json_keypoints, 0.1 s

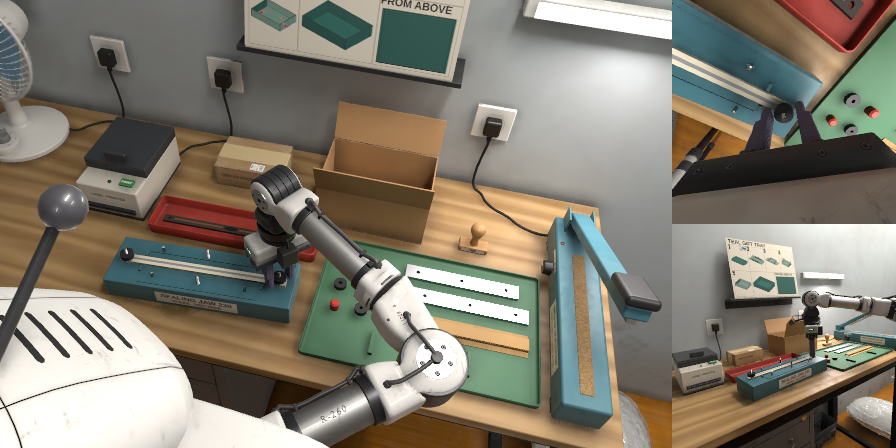R 672 11 78, -1 0 -100, 73 -68 -1, 32. Base. Camera 58 -219 945, 66 14 -74, 26 -97 5
{"arm": {"points": [673.6, 11.0, 197.9, 653.3, 28.2, 78.1, 691.3, -7.0, 77.8]}, "base": [0.0, 0.0, 0.000]}

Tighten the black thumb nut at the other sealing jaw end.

{"arm": {"points": [673.7, 11.1, 197.7, 659.1, 23.4, 77.8, 685.8, -1.9, 77.6]}, "base": [-0.2, -0.1, 0.000]}
